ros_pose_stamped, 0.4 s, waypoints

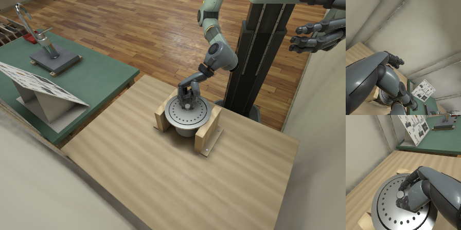R 456 -320 918, 72 5 -69, -13 -97 -20, 10, tips 17 26 123, 25 59 125, 6 45 64, -14 43 57. L 428 -60 1241, -18 -98 -8, -95 16 26, 96, tips 17 13 122, 29 -106 124, 6 -107 125, -18 -107 121. Camera 887 -249 1434, -58 -18 -80, -21 98 -7
right_pose: {position: {x: 0.4560, y: -0.3205, z: 0.9180}, orientation: {x: -0.915, y: 0.101, z: -0.385, w: 0.068}}
right_gripper: {position: 0.0099}
right_thumb: {thumb_x: 0.0167, thumb_y: 0.0255, thumb_z: 0.1233}
right_index: {index_x: 0.0246, index_y: 0.0591, index_z: 0.1248}
right_middle: {middle_x: 0.0056, middle_y: 0.0447, middle_z: 0.0637}
right_ring: {ring_x: -0.0136, ring_y: 0.0430, ring_z: 0.0566}
left_pose: {position: {x: 0.4279, y: -0.0598, z: 1.2411}, orientation: {x: 0.540, y: -0.499, z: 0.360, w: 0.574}}
left_gripper: {position: 0.0960}
left_thumb: {thumb_x: 0.0168, thumb_y: 0.0126, thumb_z: 0.1220}
left_index: {index_x: 0.0291, index_y: -0.1059, index_z: 0.1235}
left_middle: {middle_x: 0.0056, middle_y: -0.1069, middle_z: 0.1246}
left_ring: {ring_x: -0.0180, ring_y: -0.1070, ring_z: 0.1210}

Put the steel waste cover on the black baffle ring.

right_pose: {position: {x: 0.4559, y: -0.3204, z: 0.9210}, orientation: {x: -0.915, y: 0.101, z: -0.385, w: 0.068}}
right_gripper: {position: 0.0128}
right_thumb: {thumb_x: 0.0166, thumb_y: 0.0228, thumb_z: 0.1234}
right_index: {index_x: 0.0246, index_y: 0.0617, index_z: 0.1249}
right_middle: {middle_x: 0.0056, middle_y: 0.0442, middle_z: 0.0643}
right_ring: {ring_x: -0.0135, ring_y: 0.0431, ring_z: 0.0566}
left_pose: {position: {x: 0.4277, y: -0.0598, z: 1.2411}, orientation: {x: 0.540, y: -0.499, z: 0.360, w: 0.574}}
